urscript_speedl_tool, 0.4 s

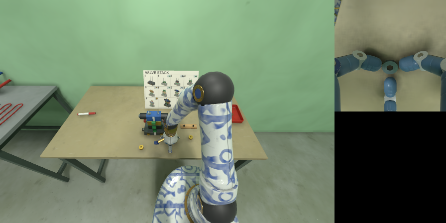R 18 730 360, 0 100 0, 1 0 100, 27, tips 0 -22 132, 18 11 132, -19 11 132. Base. Head 0 48. Camera 732, 0 74 67, 100 0 0

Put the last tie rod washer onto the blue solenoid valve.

speedl(in_tool([0.000, 0.000, 0.007, 0.00, 0.00, 0.00]), a=5)
rq_move(215)
set_thumb([0.000, 0.010, 0.002])
set_index([-0.008, -0.004, 0.002])
set_middle([0.006, -0.003, 0.002])
set_base([0.000, 0.000, 0.000])
set_head([0.00, 0.00])
